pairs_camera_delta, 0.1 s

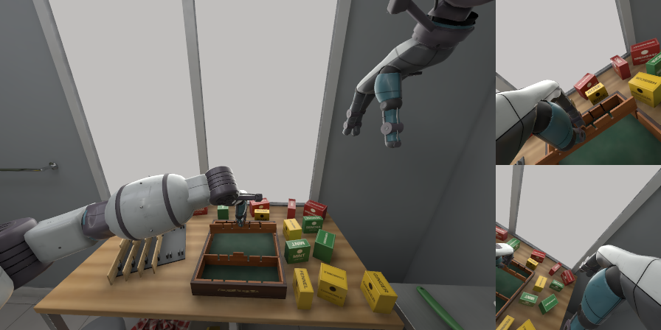R 270 -72 372, 0 94 34, 4 -34 94, 119, tips 21 -14 152, 30 130 154, 6 130 155. L -26 212 632, 5 92 40, -10 40 -91, 0, tips 22 -48 153, 29 -68 154, 6 -67 155. Base. Head 2 20. Camera 1444, 0 -94 -34

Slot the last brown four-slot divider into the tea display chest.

R: position x=+0 y=+0 z=+0 thumb thumb_x=+0 thumb_y=+0 thumb_z=+0 | L: position x=+0 y=+6 z=+2 grip=+1 thumb thumb_x=+1 thumb_y=-13 thumb_z=-5 index index_x=+1 index_y=+8 index_z=-3 middle middle_x=+0 middle_y=+4 middle_z=-3 | base forward=+0 left=+0 turn_left=+0.0
